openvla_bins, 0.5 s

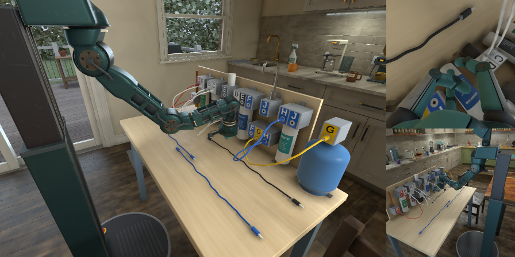R 185 31 1005, 16 28 95, 16 -95 26, 27, tips 0 29 107, 16 9 152, -16 9 152. Base. Camera 579, 0 -89 -46

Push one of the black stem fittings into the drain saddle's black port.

109 129 146 125 64 93 47 128 128 128 128 128 128 128 128 128 128 128 128
